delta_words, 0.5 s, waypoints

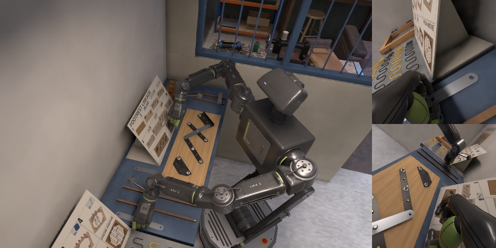R 4 1061 1034, 1 100 0, -29 0 -96, 19, tips 16 23 106, 17 71 108, 7 44 74, -10 41 66, -22 39 60. L -164 1155 513, -17 99 5, 28 0 96, 11, tips 17 -28 106, 18 -64 108, 6 -43 72, -10 -40 64, -21 -40 58. Base. Camera 1950, 3 71 70, 100 -4 0

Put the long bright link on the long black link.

R right 0 open 1t500500500i500500500m500500500r500500500l500500500 L up 34 cw 1 close 11t500492497i501510496m500500494r500500494l500499496 B500500500
